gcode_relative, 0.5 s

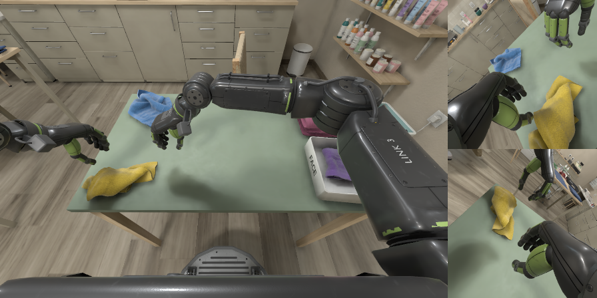R 436 167 105, 0 3 -100, 8 100 3, 29, tips 15 25 125, 21 69 126, 4 69 125, -12 70 122, -27 72 110. L 394 371 118, 0 -6 -100, -96 26 -1, 34, tips 15 -22 125, 21 -71 125, 4 -71 125, -12 -72 122, -28 -74 109. Base. Head 0 52. Camera 97 3 521, 62 0 -79, 0 -100 0

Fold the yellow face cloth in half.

T1 G91 G1 X-2.9 Y55.0 Z-17.2 A1.4 B-0.3 C0.8 S29.5
T2 G91 G1 X-5.7 Y7.8 Z-9.7 A-0.4 B0.7 C5.4 S34.5
